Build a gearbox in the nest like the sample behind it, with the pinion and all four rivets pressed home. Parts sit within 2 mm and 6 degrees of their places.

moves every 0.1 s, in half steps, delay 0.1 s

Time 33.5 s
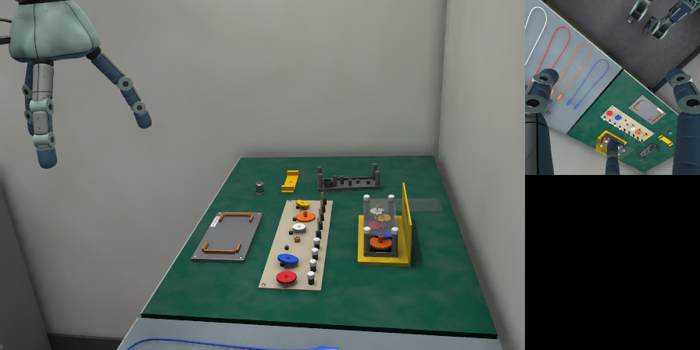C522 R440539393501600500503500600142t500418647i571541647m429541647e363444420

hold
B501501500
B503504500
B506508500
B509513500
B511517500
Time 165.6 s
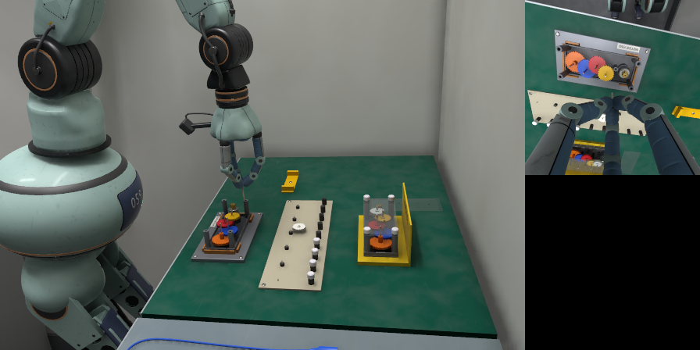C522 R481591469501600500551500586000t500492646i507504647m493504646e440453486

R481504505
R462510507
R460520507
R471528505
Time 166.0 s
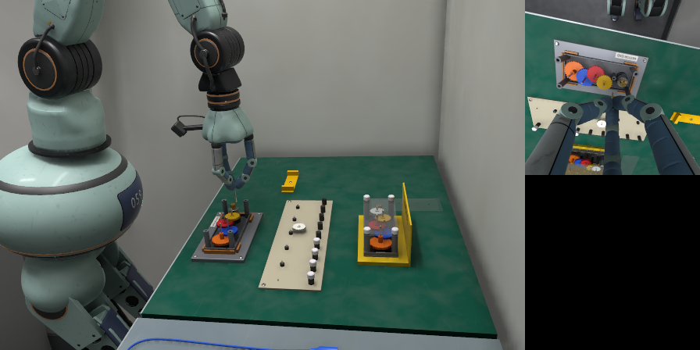C522 R475593470501600500551500586000t500492646i507504647m493504646e439453486

R485530503
R496524501
R498522500
R500520500
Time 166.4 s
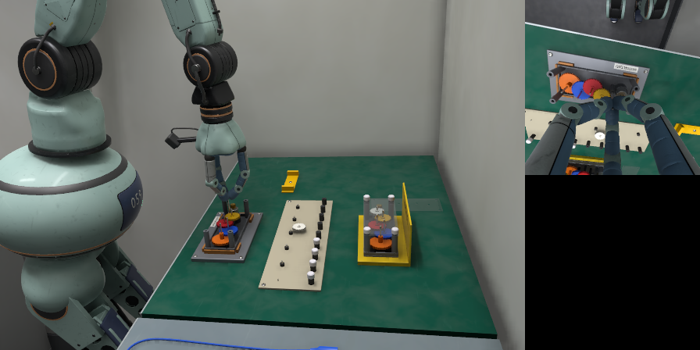C522 R473599470501600500551500586000t500492646i507504647m493504646e443455485

R500514500
hold
Ri496499498m502498499
hold
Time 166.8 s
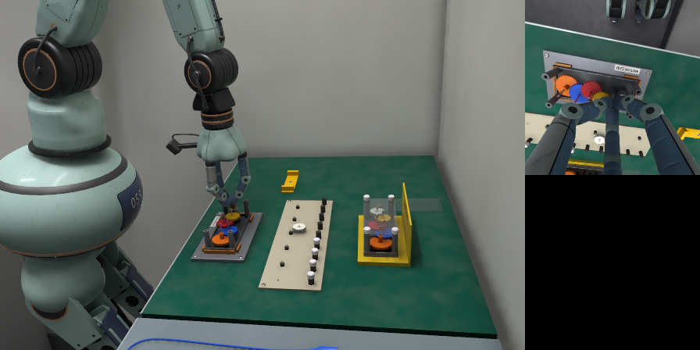C522 R473600470501600500551500586000t500492646i507504647m493504646e445456484

hold
R500504500
R500510500
R500514500
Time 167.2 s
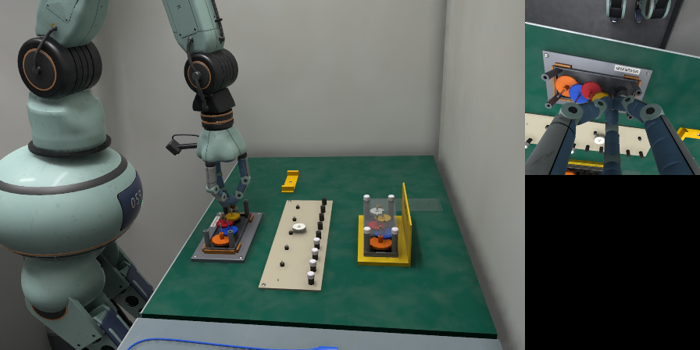C522 R473602470501600500551500586000t500492646i506504647m492503647e446457484

R500516500
R500512500
R500510500
Ri497497498m504499498
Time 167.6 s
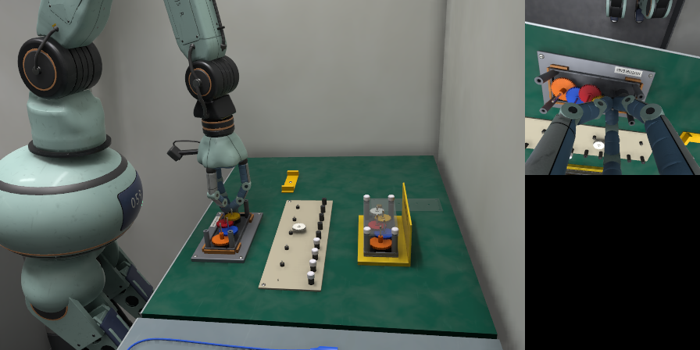C522 R473604470501600500551500586000t500492646i506504647m492503647e448459483

hold
hold
hold
Rt500501499i497499498m503498498
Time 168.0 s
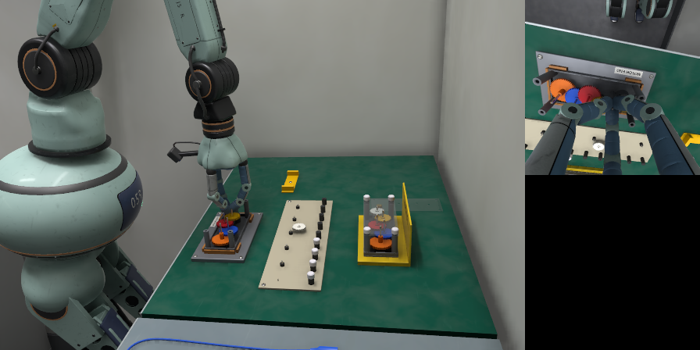C522 R473605470501600500551500586000t500492646i507503647m493504647e448459483

Ri499499499m501499499
Rt500499500i501500500m499500500
Rt500497500i503501500m498502500
Rt500495500i504502500m496503500
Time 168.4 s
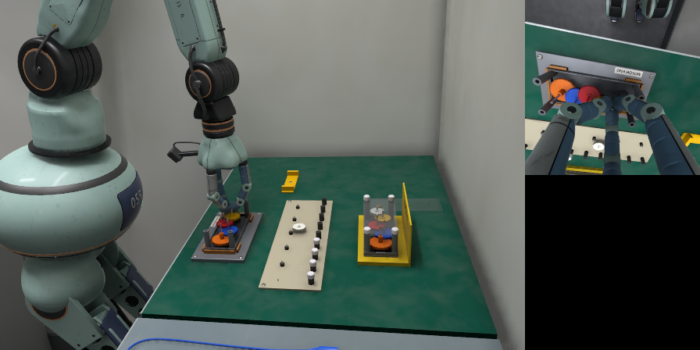C522 R473605470501600500551500586002t500491646i508504647m491504647e448459483

Rt500495500i505504500m495503500
Rt500496500i504503500
hold
Rm499501500
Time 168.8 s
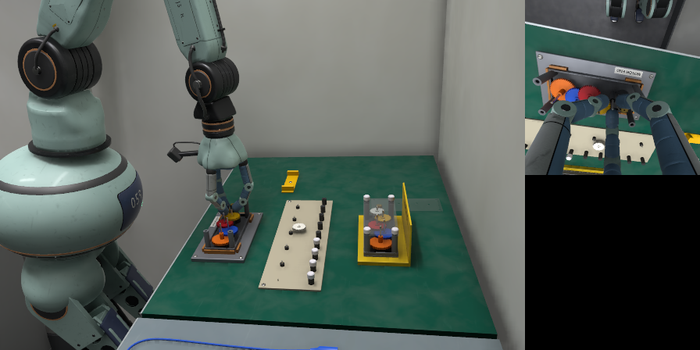C522 R473605470501600500551500586013t500486646i513507646m487507647e448459483

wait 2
R500496500
R500490500
R500484500
R500480500
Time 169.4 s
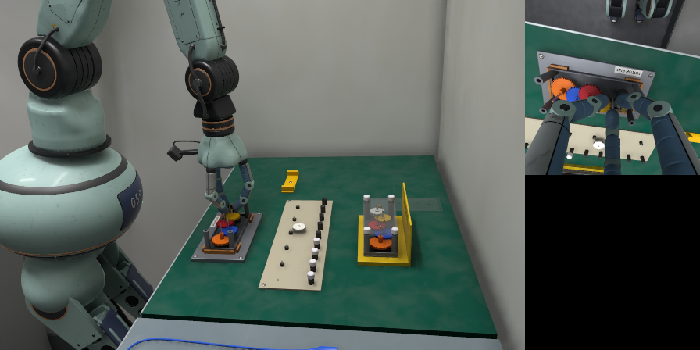C522 R473603470501600500551500586014t500485646i513507646m487507646e447458483

R500482500
R500488500
R500494500
hold
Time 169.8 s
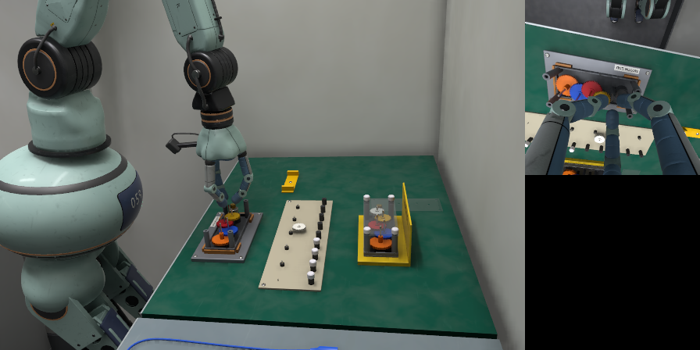C522 R473600470501600500551500586014t500485646i513507646m487507646e444456484

hold
R511490498500494500500t500496500i504502500m497502500
R525482495500486500500t500490500i509505500m492505500
R553488487500476500500i508505500
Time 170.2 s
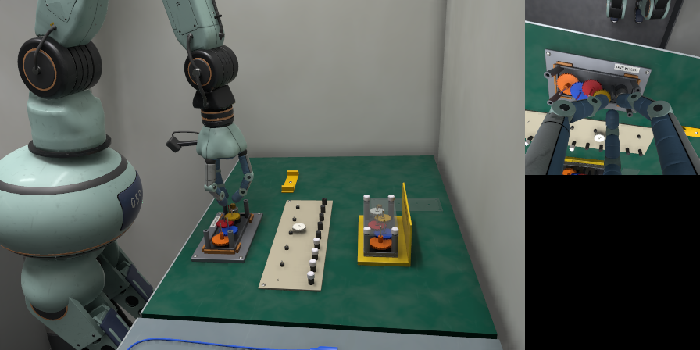C522 R475598470501600500548500588017t500483646i515508646m485508646e443455485

R579500482500468500500
R596514477500464500500
R600526476500462500500
R591536478500464500500
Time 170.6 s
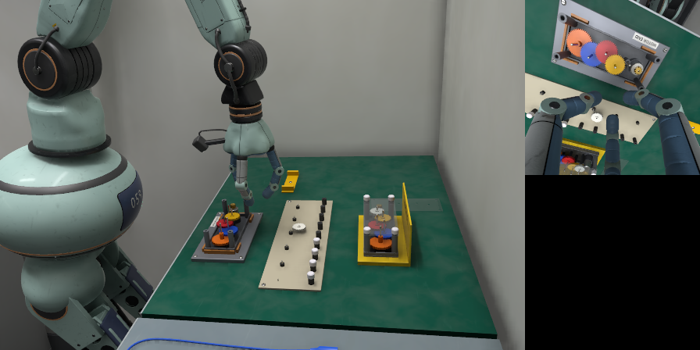C522 R493599466500600500525500597033t500475646i521512646m479512647e453463482

R574538483500470500500
R551534489498478498500
R526528493498484498500
R509516498
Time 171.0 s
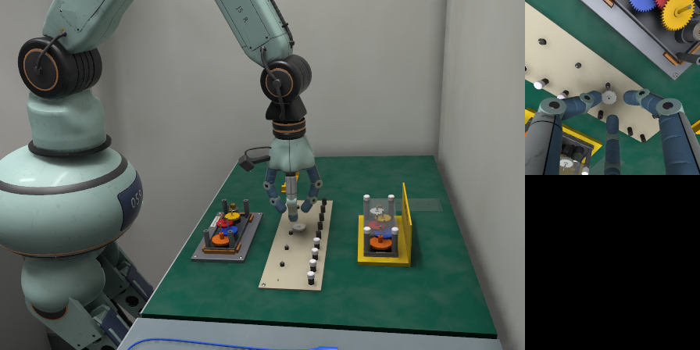C522 R507607463500600500505500600033t500475646i522513646m479512647e462472480

hold
R500500500
hold
R500502500
R500508500
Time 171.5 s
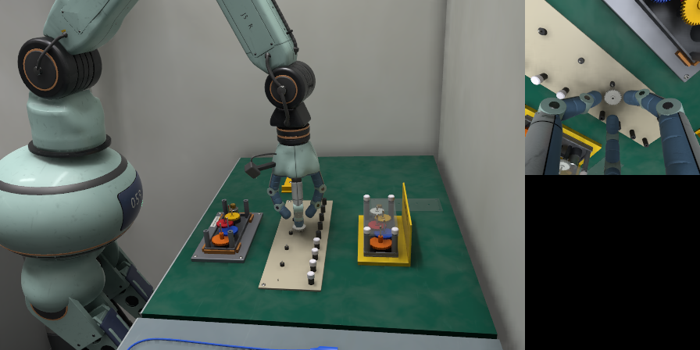C522 R507608462500600499503501600033t500475646i522513646m479512647e462473480

R500514500
R502518498
R502520498
R500518500
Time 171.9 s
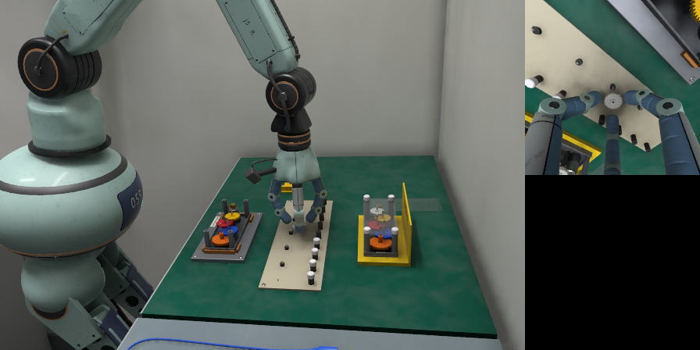C522 R508612462500600499503501600033t500475646i522513646m479512647e464475479

R500514500
hold
hold
hold
Rt500510500i491495500m508495500
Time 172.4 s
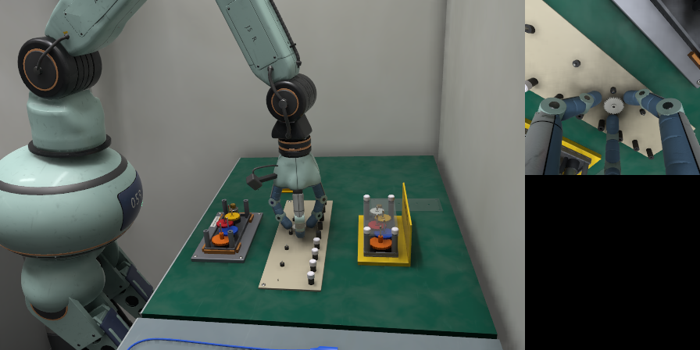C522 R508614462500600499503501600033t500475646i522513646m479512646e465476479

Rt500502500i497498499m503498499
Rt500505498i493496497m507496497
Rt500505498i493496497m508496497
Rm507496498
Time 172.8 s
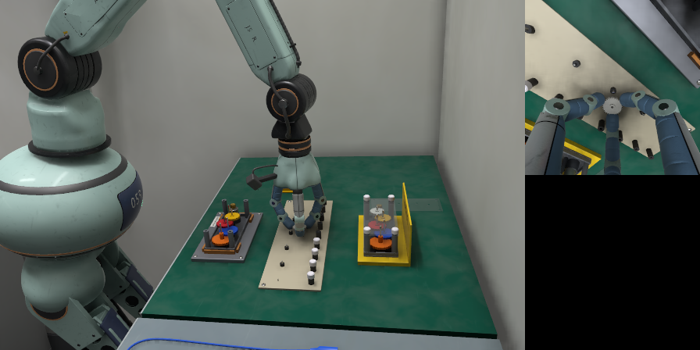C522 R508614462500600499503501600021t500481645i516509645m484509645e465476479

Rt500504499
hold
hold
R500484500
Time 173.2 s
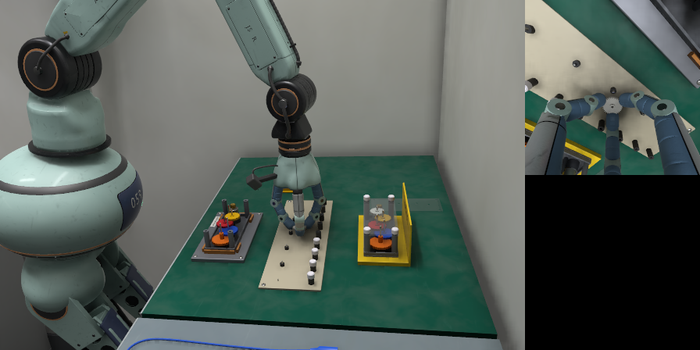C522 R508614462500600499503501600020t500481646i516509646m485509646e465476479

R496466501500502500500
R475454505500514500500
R451452511500524500500
R432454518500530500500
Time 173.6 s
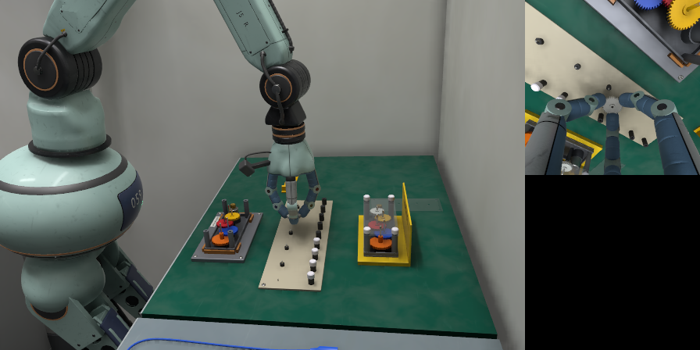C522 R502605463501600499513501599020t500481646i516509646m485509646e458468481

R417460521500532500500
R410468522502532500500
R411476520502532502500
R421488518500530502500
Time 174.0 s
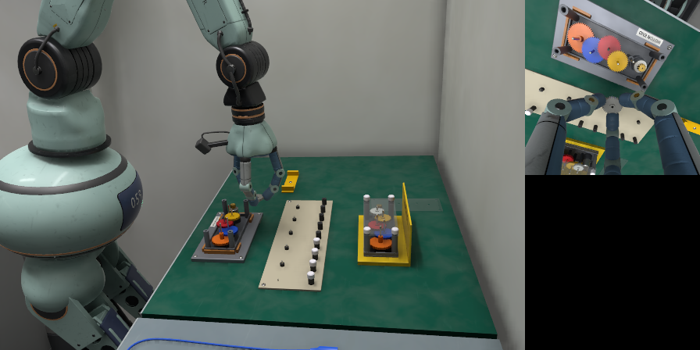C522 R483597468501600500536500593020t500481646i516509646m485509646e446457484

R438500515500526502500
R459508511502520502500
R479512504502512502500
R494510501500506500500
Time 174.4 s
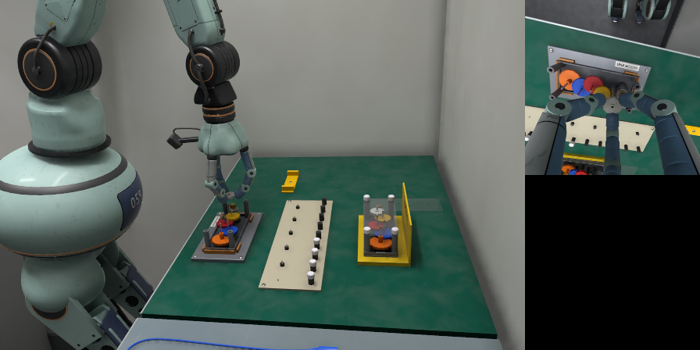C522 R474598470500600500550500586020t500481646i516509646m485509646e443455485

hold
hold
hold
R500504500
R500506500
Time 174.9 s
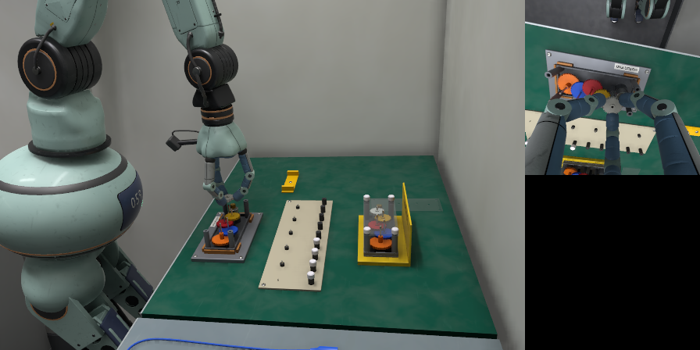C522 R474599470500600500551500586020t500481646i516509646m485509646e444456485

R500508500
R500508500
R500508500
R500506500
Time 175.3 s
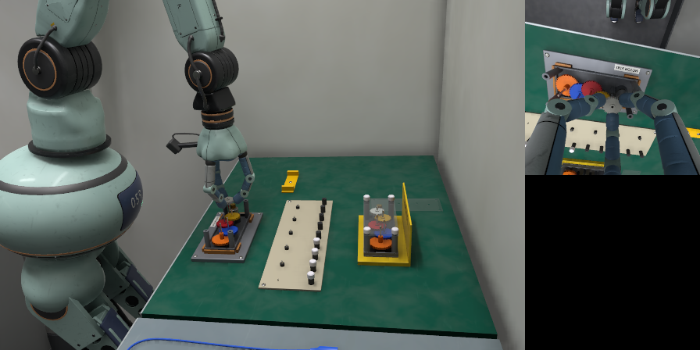C522 R474601470500600500551500586020t500481646i516509646m485509646e445457484

hold
hold
hold
hold
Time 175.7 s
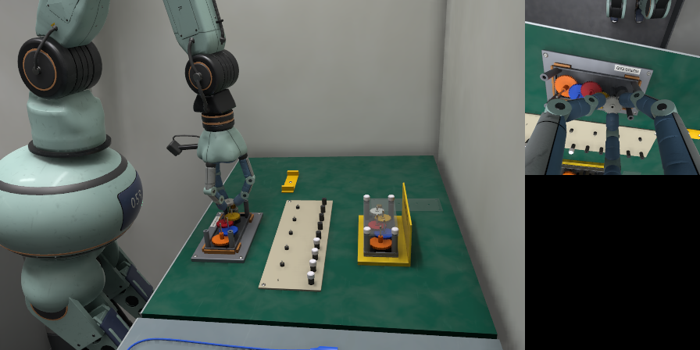C522 R474601470500600500551500586020t500481646i516509646m485509646e446457484

hold
R500504500
R500508500
R500512500
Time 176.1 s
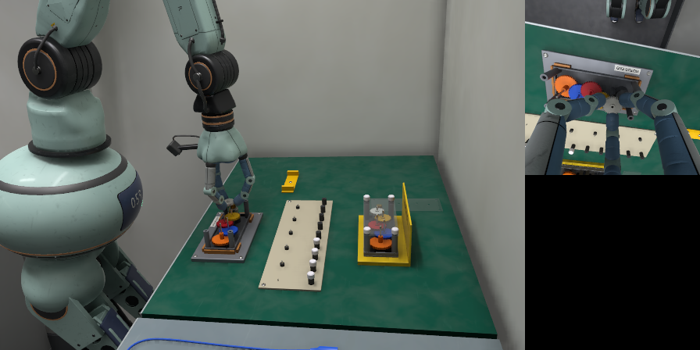C522 R473602470500600500551500586020t500481646i516509646m485509646e446458484

R500512500
R500510500
R500506500
R500504500
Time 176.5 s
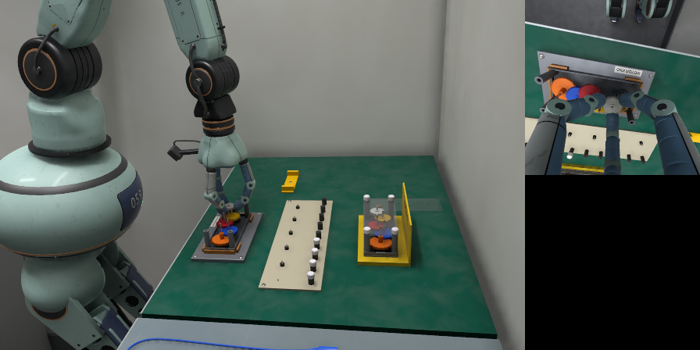C522 R473604470500600500551500586020t500481646i516509646m485509646e448459483

hold
hold
hold
hold
Rt500502499i496498498m504498498
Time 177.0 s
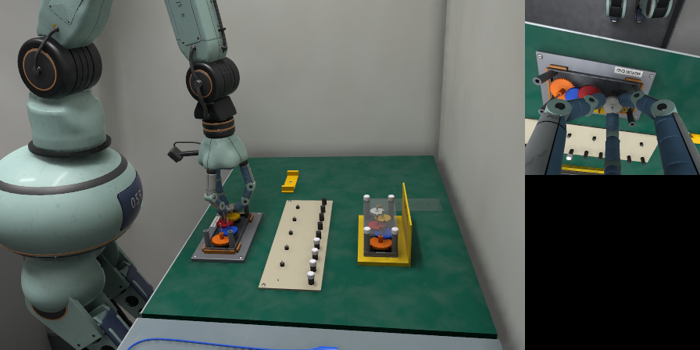C522 R474605470500600500551500586020t500481646i516509646m485509646e448459483

Rt500501500i499500500m501500500
Rt500499500i501501500m499501500
Rt500497500i502501500m498501500
Rt500498500
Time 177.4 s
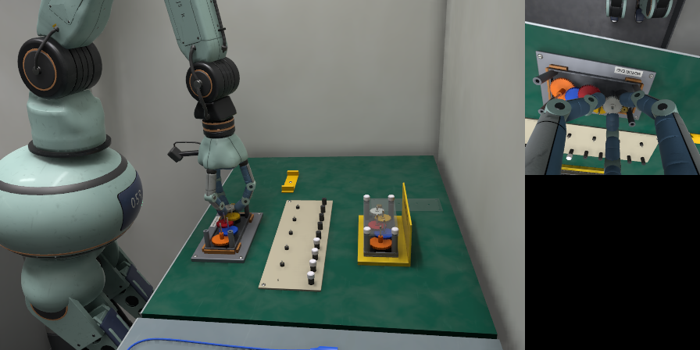C522 R474604470500600500551500586023t500480646i517510646m483510646e448459483

hold
Ri501501500m498501500
Rt500499500i502501500
R500498500m498501500
R500494500
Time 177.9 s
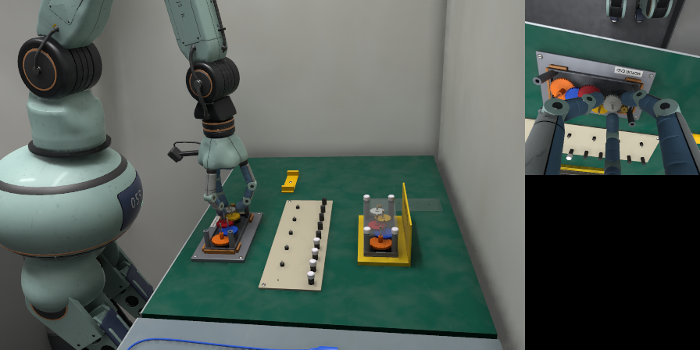C522 R474604470500600500551500586028t500478646i519511646m481511646e448459483

R500488500
R500484500i500500501
R500484500t500499501
R500488500
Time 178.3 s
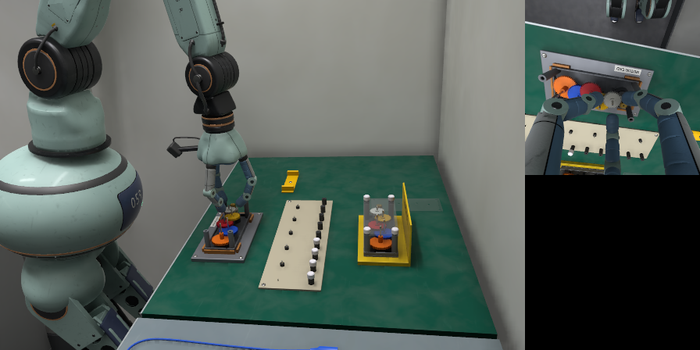C522 R474601470501600500551500586029t500477646i520511647m481511646e446457484

R500492500
R500496500
R500498500
hold
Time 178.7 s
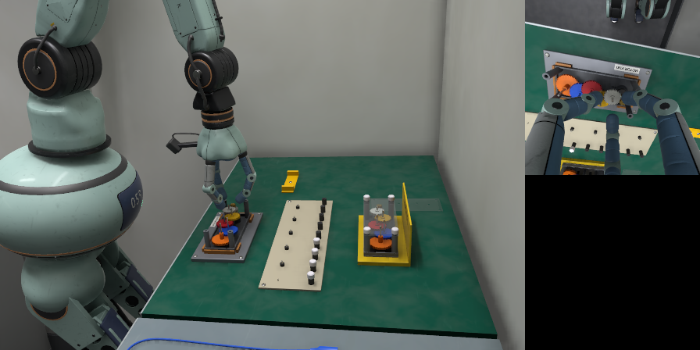C522 R474600470500600500551500586029t500477647i520511647m481511646e445456484

hold
R512486502500506500500t500492500i507504500m493504501
R532474504500512500500t500481500i517510500m482510501
R562472505500518500500t500472499i525515499m475515500
R588476508500522500500
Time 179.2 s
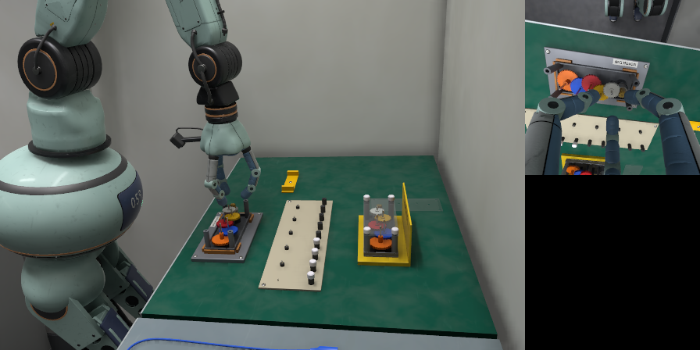C522 R478596471500600500556500583053t500464647i530517647m470517647e444455486

R604482511500522500500i512507499m488507499
R610484512500522500500t500496500
R608488512500520500500
R606490509500520498500
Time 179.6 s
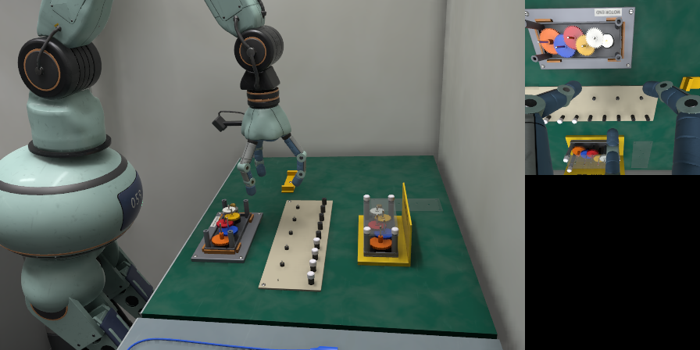C522 R501592473500600499569501572089t500447646i545526646m455526646e452461488

R610492510500520498500
R610494510500520498500
R608496512500518498500
R608496512500520498500
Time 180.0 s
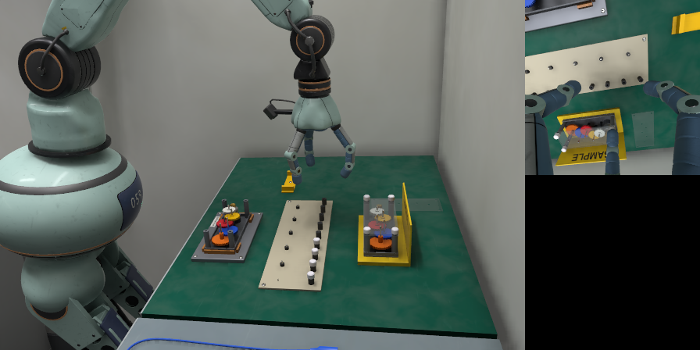C522 R524590476500600500579500561089t500447647i545526646m454527646e463471489

R610498510500520498500
R608502508500520498500
R608506510500522498500
R604512511500522498500
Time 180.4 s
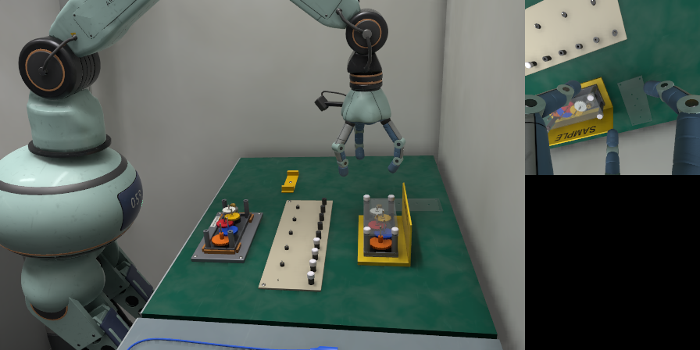C522 R548590478499600500588501548089t500447647i545526646m454527646e475487489

R582528507500520498500
R554548504498516498500
R528562503499510496500
R510566502
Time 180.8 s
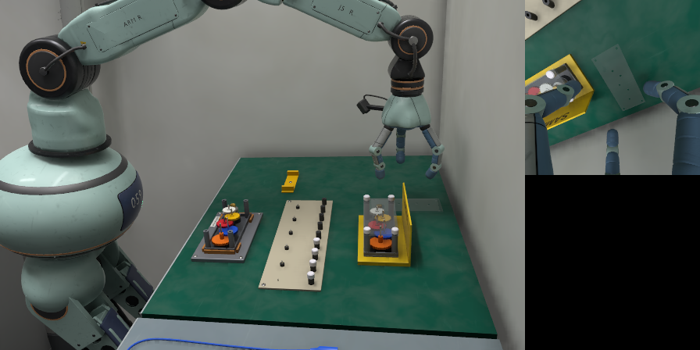C522 R563598480499600500594501535089t500447647i545526646m454527646e483506490

R500554498500500498500
R500540498
R500520500
R500506500
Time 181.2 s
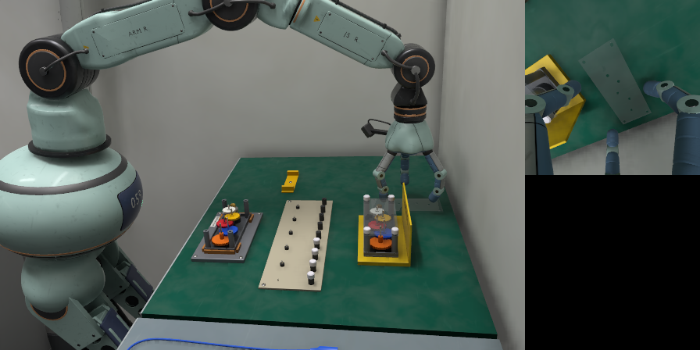C522 R564609480500600500594500535089t500447647i545526646m454527646e485511489

R500500500
hold
R500502500
R498508500
R498518500
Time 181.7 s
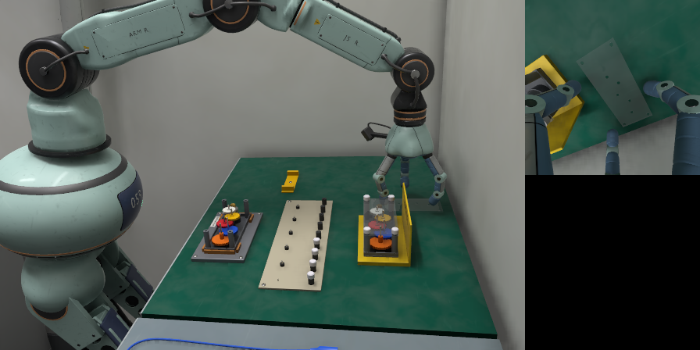C522 R564609480501600500594499535089t500447647i545526646m454527646e485511489

R498520500
R500520500
R500516502
R500512500
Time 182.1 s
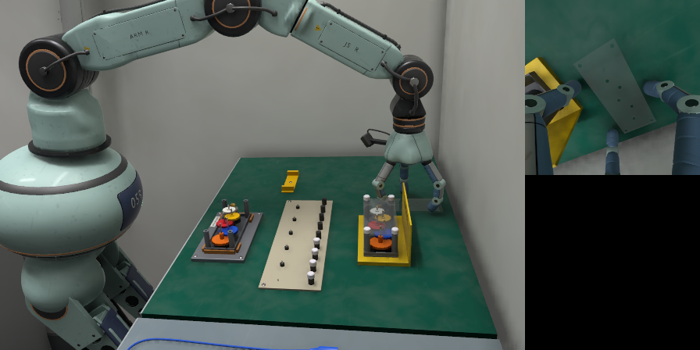C522 R563614480500600500594500535089t500447647i545526646m454527646e485514489

R500506500
hold
hold
Rt500510500i495497500m505497500
hold
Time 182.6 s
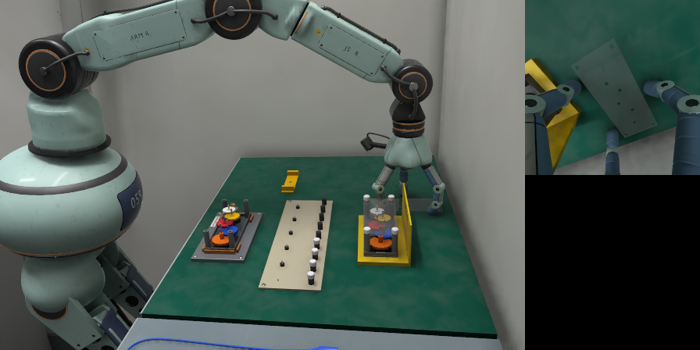C522 R564615480501600500594499535089t500447647i546526646m454526646e485514489

Rt500505500
Rt500503500i495497500m505497500
hold
Ri495498500m504497500
Rt500506499i492496499m507496499
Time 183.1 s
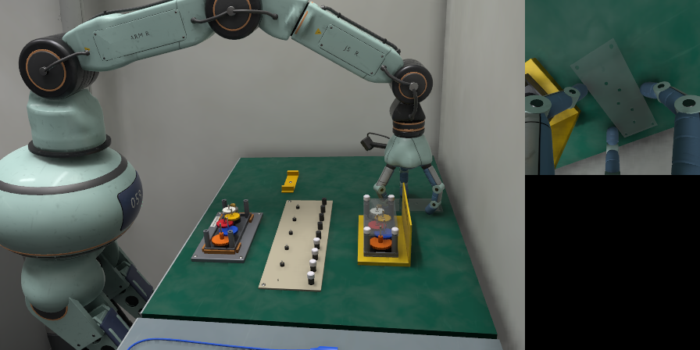C522 R564615480501600500594499535076t500456647i541523646m459523646e485514489

Rt500519495i477487494m523487494
Rt500522494i473484492m527485492
Rt500513497i483490496m516492496
R502504511500498500500t500502500i491494499m502504501
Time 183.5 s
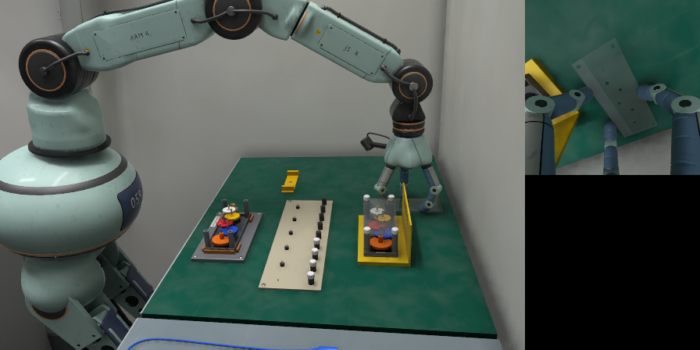C522 R563614480501600500594499535056t500466645i537522646m471511644e485514489

R505504527500490500500t500499501i493495500m499507502
R506504544500484502500t500498501i495496500m497508502
R507504552498482502500t500497501i497497500m497508502
R506504558498480500500i498498500m498506501
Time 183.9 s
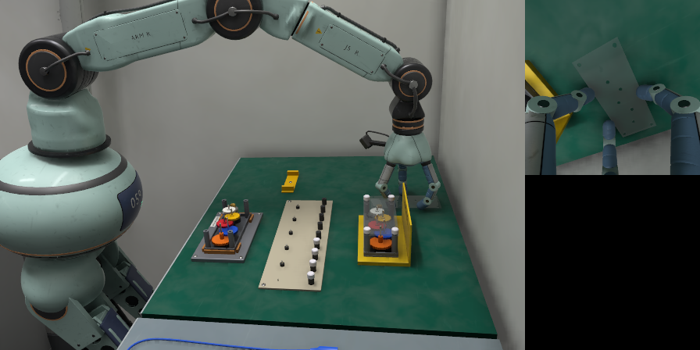C522 R565614486500600500591499542060t500465646i536521646m466514646e486515493

R504504558500480500500t500498500i499499500m500505500
R501504559500478500500t500498500m500504500
R499504559500478500500
R497504560500478500500i501500501m500503500
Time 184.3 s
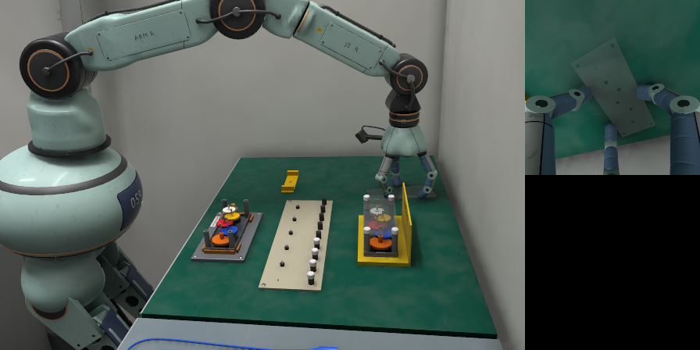C522 R565614498501600500583499556064t500462646i535520646m463518647e486514499

R495504558500480502500
R493504560500480502500
R489504559500480500500
R487504559500480500500
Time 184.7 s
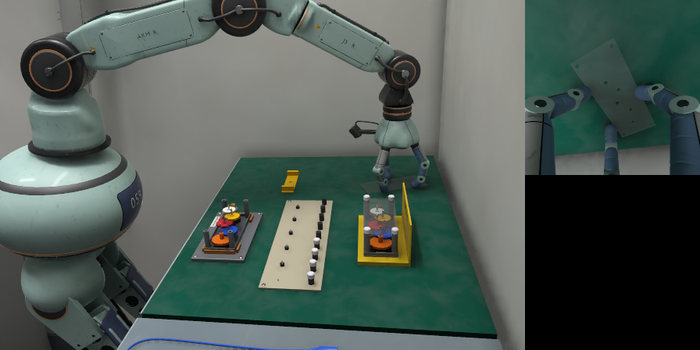C522 R564614510500600500574500568065t500461646i535520646m462519647e486513506

R485504558498478500500
R484504556498478500500
R482506556500480500500i502501500
R481506549500488500500
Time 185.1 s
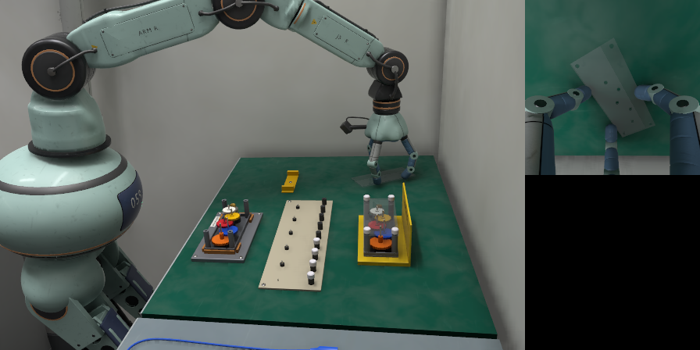C522 R561614522501600500562500578065t500461646i535520646m462520647e484511512

R480504541500500500500
R485504528500522500500
R488504512500546502500
R491504502500562502500
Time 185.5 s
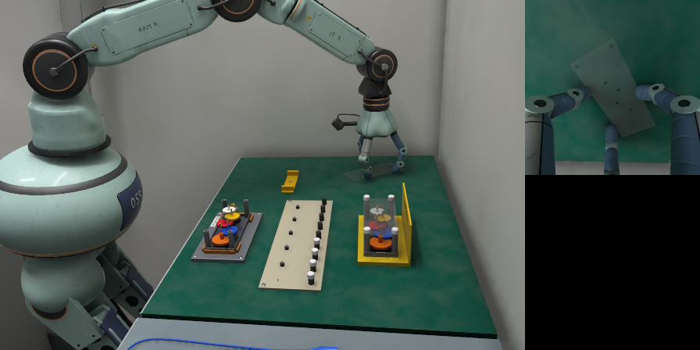C522 R558614529501600500569499573066t500460646i536520646m463521647e483508515

R492504501500570500500t500497500i499501501
R492504501500568500500t500501500
R494504501498562500500t500501500
R496506501498550500500
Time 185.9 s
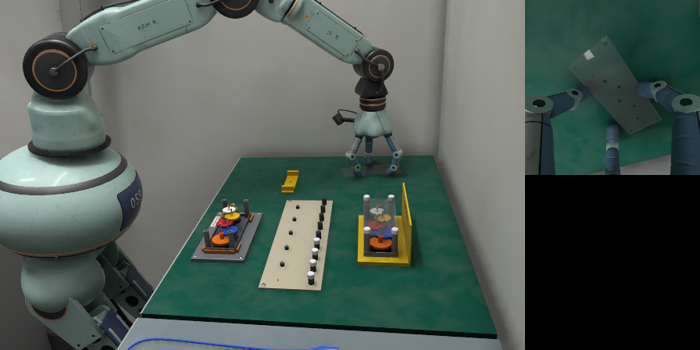C522 R556614529500600501595499532069t500459646i541520646m463521647e483506515

R498506502500538500500
R498506500500524500500
hold
hold
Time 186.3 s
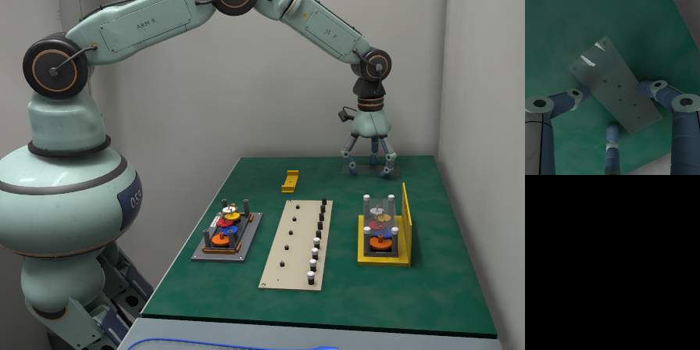C522 R555614530501600501600499510069t500460646i541520646m463521647e482505515

hold
Rt500501500i496501500
Rt500497500i497502500m498501500
Rt500494500i499503500m496502500
Rt500493500i500504500
R502504498t500494500m496503500
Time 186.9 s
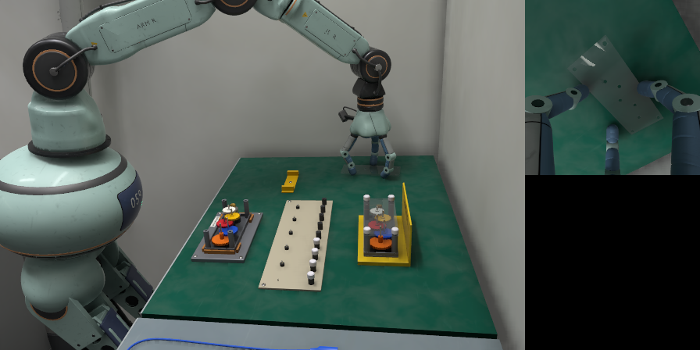C522 R555614530501600501600499510074t500455646i541520646m461522646e482505515

Ri500505501m496502500
Rt500499500i500505501m496502500
hold
R500502500i500504501m499500500
R500498500
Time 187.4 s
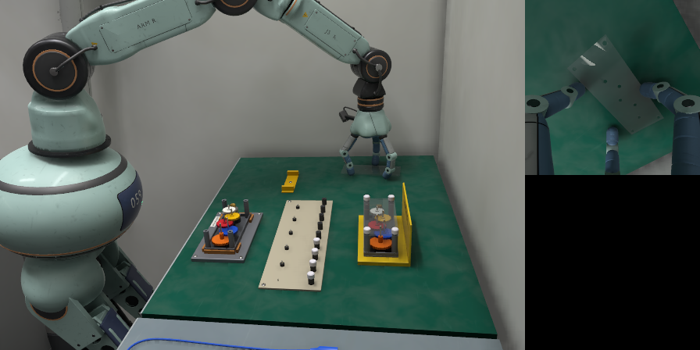C522 R555614530501600501600499509080t500452646i541524646m458524646e482505515

R500494500m501500500
R500490500
R500488500i500498500m501500500
R500490500i500497500
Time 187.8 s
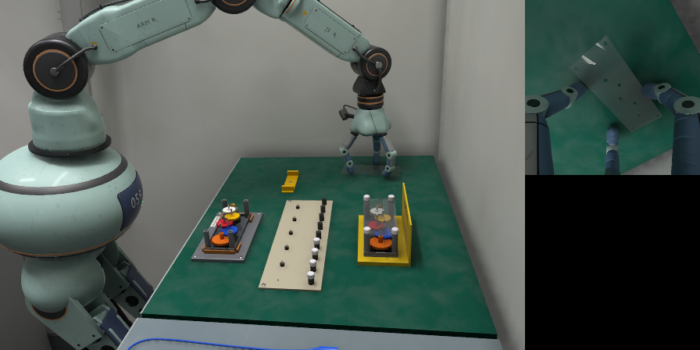C522 R555613529501600501600499509081t500452646i541526647m458524646e482504515

hold
hold
hold
R502496500500492502500t500503500i497498499m503498500
R504492501498484502500t500508499i490494498m510494499
